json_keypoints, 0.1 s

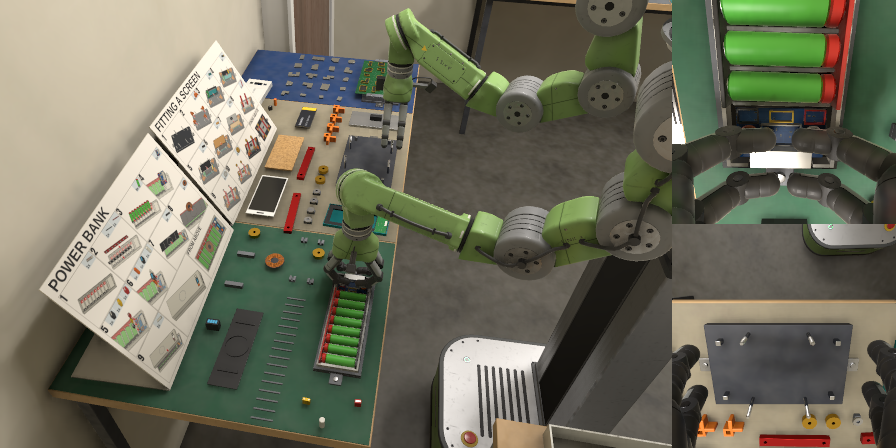R 446 -335 138, 0 0 -100, 0 100 0, 126, tips 18 -74 147, 18 74 147, -18 74 147, -18 -74 147. L 494 77 8, 1 1 -100, 100 -3 1, 10, tips 19 12 128, 18 -13 127, -18 -10 128, -18 10 128. Base. Camera 433 826 899, 10 -71 -69, -99 -15 1
{"right": {"points": [445.8, -335.3, 258.1, 445.6, -408.3, 138.0, 445.7, -262.2, 138.1], "thumb": [18.4, -73.8, 146.7], "index": [18.4, 73.7, 146.7], "middle": [-18.4, 73.7, 146.7], "ring": [-18.4, -73.7, 146.7]}, "left": {"points": [493.1, 76.5, 128.4, 509.2, 77.0, 8.6, 479.5, 77.8, 8.3], "thumb": [18.8, 12.4, 127.5], "index": [18.4, -13.4, 127.3], "middle": [-18.4, -10.2, 128.2], "ring": [-18.4, 10.4, 128.2]}, "base": [0.0, 0.0, 0.000]}

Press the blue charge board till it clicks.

{"right": {"points": [447.5, -335.1, 257.5, 447.2, -408.2, 137.5, 447.3, -262.1, 137.5]}, "left": {"points": [492.6, 78.3, 134.4, 504.1, 77.9, 14.4, 481.4, 78.5, 14.4], "thumb": [18.8, 10.1, 127.9], "index": [18.4, -9.8, 126.8], "middle": [-18.4, -6.7, 126.6], "ring": [-18.4, 6.9, 126.5]}, "base": [0.1, -0.2, 0.000]}
